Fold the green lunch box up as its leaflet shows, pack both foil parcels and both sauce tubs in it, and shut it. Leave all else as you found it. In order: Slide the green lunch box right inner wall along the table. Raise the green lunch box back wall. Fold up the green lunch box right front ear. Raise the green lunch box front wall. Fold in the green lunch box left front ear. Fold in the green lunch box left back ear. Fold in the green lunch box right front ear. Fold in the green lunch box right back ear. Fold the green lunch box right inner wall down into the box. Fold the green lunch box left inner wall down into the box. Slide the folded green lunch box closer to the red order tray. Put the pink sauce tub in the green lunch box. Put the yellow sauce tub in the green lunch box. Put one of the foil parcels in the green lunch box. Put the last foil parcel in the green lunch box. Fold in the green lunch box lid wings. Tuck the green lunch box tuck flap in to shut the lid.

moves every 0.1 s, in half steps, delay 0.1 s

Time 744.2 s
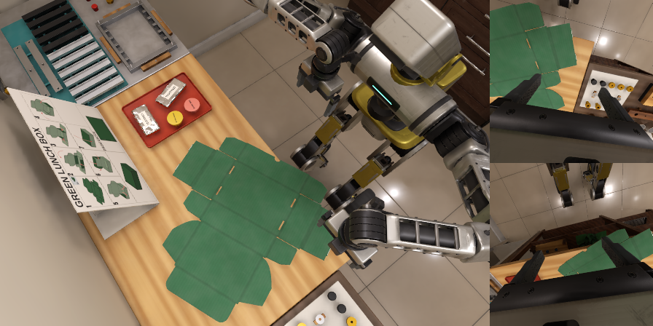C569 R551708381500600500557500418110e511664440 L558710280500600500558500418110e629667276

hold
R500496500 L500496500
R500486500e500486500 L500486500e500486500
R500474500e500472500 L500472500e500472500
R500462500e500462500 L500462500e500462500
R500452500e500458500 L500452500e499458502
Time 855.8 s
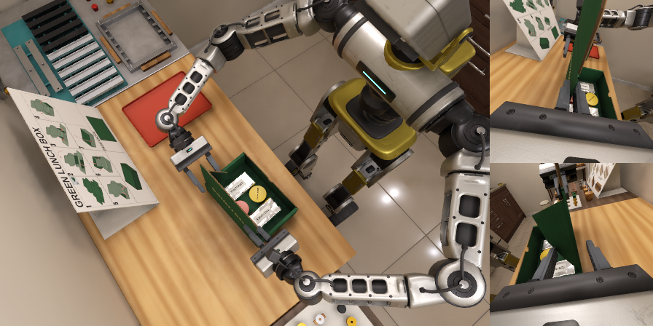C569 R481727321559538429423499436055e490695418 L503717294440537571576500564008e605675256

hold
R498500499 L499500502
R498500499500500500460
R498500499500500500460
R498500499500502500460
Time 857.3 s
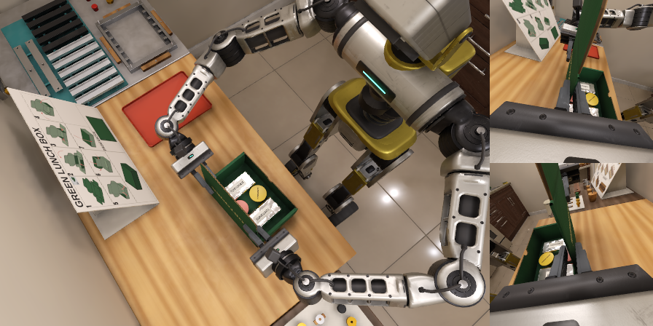C569 R482726320561538430425500434047e490695416 L503717294440537571577500564008e605676257

R460500572500502500511
R453496567500506493500 L502512501
R459486543502510485500
R467464515504516479500e494482517
R472438496504522474500
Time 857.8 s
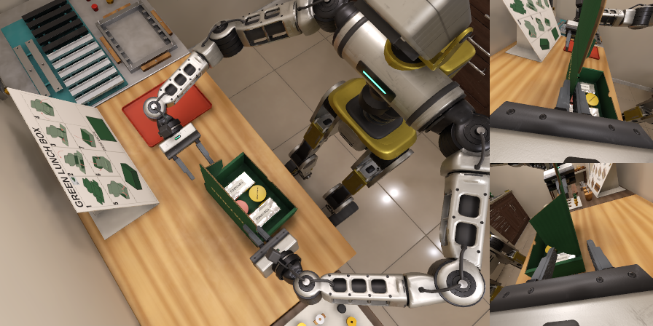C569 R471722333558533426420508441058e489692424 L503717294440536571577500564007e605676257

R474418486504524472500
R471408482505524470500
R469410478505522470500
R470418476504522472500
R471436475505518473500
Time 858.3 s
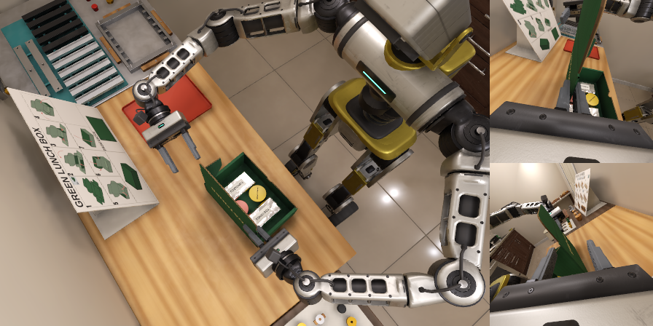C569 R463698328548522415415534460058e487685427 L503717294440536571577500564007e605676257

R474458474506512471500
R491478461509500470500
R511490448513488472497
R540496436511480479497
R563498433507478485500
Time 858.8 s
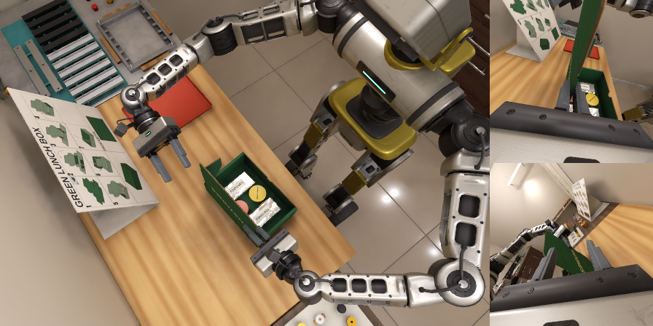C569 R465692316556517419428558462055e486681410 L503717294440536571577500564007e605676257

R566498463503480492500
R557502500501484498500
R548508525500486500500
R544512532500488500506
R539524529499490502500
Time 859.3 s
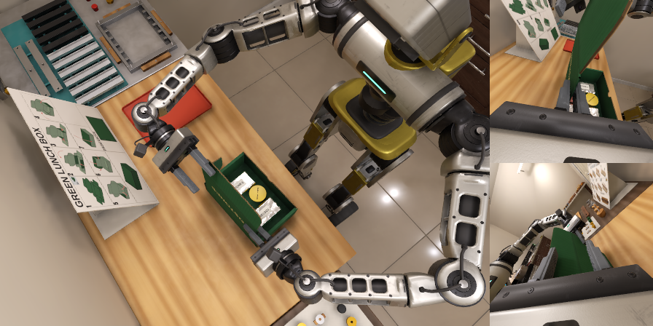C569 R480692316568517429436561453058e486684412 L504717295440536572577501564008e605676257

R534536524497490505507
R526550519495490508500
R516554512493490512489
R507550504486494519500
R500540500481498526492e505510510
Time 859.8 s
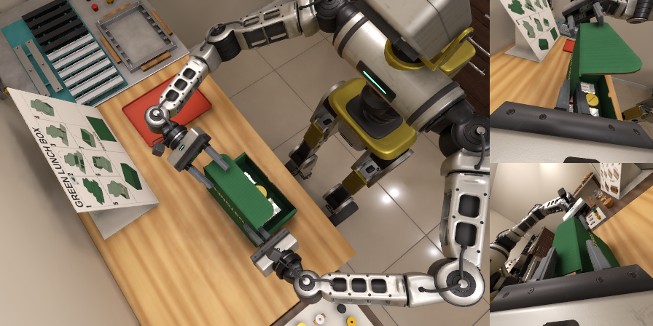C569 R486703320572517433435552444055e488690416 L503717294440536572577501564008e605676257

R498528499479500529500
R497522501481500526500 L499510497500496496521
R497514501489500517500 L501506498
L505500496499496497537
L522494488
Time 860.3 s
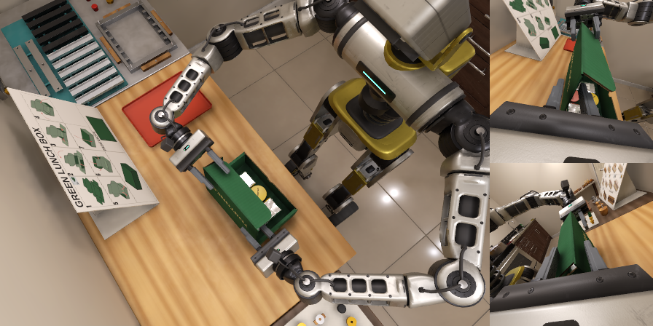C569 R486706320569519430429532438048e488691418 L504717294440537571576500565050e606676256

L542496474498498499509
L554500456
L557502446503500502520e549496493
L554512477512500507500
L553522521519500514517
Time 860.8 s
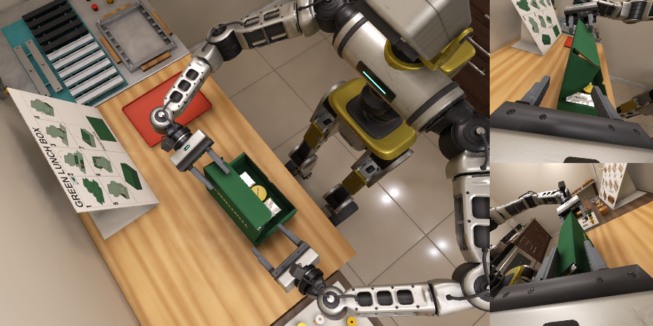C569 R486706320569519431429532438048e488691418 L518718285438533571576500566079e620676255

L553534543522500518500
L549546545520500517504
L522562540514500511500
R497506498499502502500 L494568532508500505500
R497506498 L488544519
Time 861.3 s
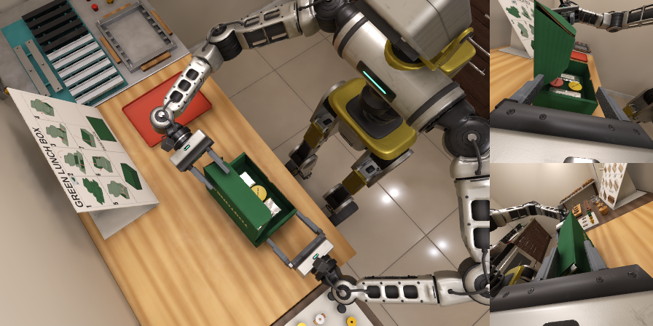C569 R486706320569519430428532438048e488691418 L526732296435514575575500566100e625689259

hold
L500502500
hold
L498504499
R497504501500502504500 L497512498500502500500
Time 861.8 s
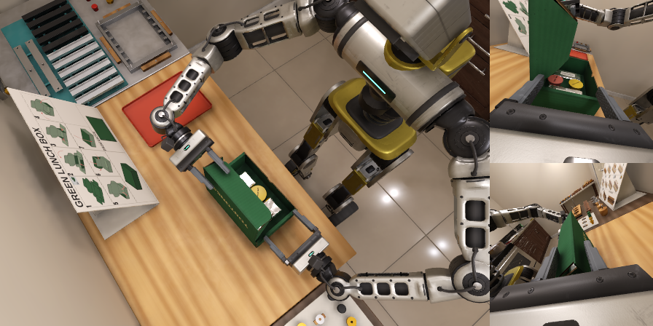C569 R486706320569519430428532438048e488691418 L526734297435514575575500566100e624691259

R501506503497504505500 L494524498500504500500e479508503
R504506505495504508500 L495528497
R507508507491502514500 L497526498
R511510509489500517500 L502524501
R512512510488500516500
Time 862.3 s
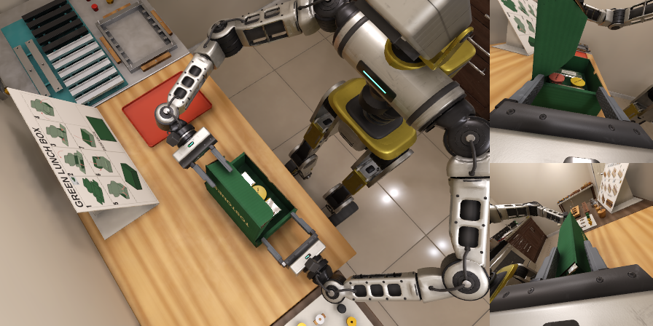C569 R489707322566520428425521437048e489692423 L525737296436511576577500564100e621693260

R511512509488500516500 L502524501
R511514512488502519500
R516518515485502524500
R522522518482500529500
R523526519481500533500
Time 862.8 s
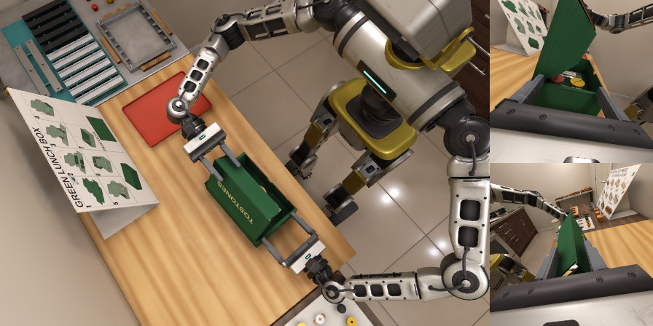C569 R494709327563521425424497436048e491695432 L525737296436511576577500564100e620693260

R522528518481502533497
R520530517480502532500
R518532516481502533500
R516536515481504533500
R515538514481504533500
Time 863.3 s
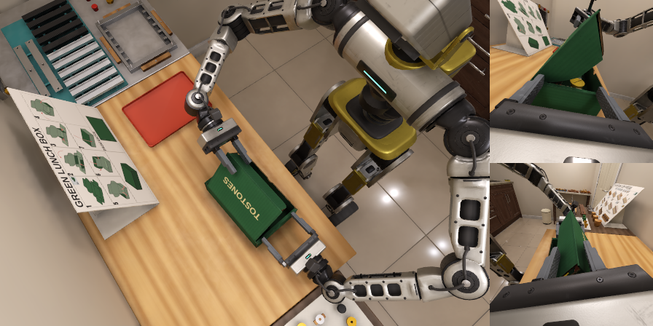C569 R501715332555523420429463440045e496698443 L525737296436511576577500564100e621693260

R513540513481504533500
R512540510481504533500
R509540508481506533500
R507540507481506533500e522512525
R506538506483506532500e522514521
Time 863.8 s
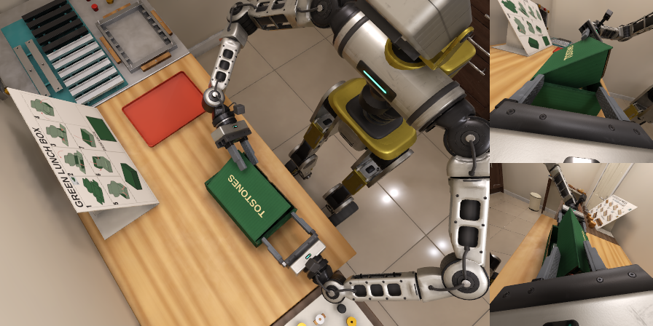C569 R506725336546523414442434452045e503702451 L525737296436511576577500564100e621693260

R502536504487506525495
R499526502501504506500
R497518501513502487500
R496512500513502487500
R496508500508502491510
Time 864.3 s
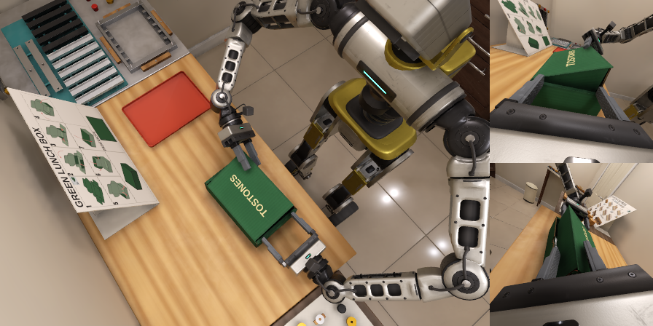C569 R508730338543525413443433452043e505703453 L525737296436511576577500564100e621693260

R499506502513502487507
R504506505521500478520
R506506509521500473500
R510510511523502472510
R513520513524500473500
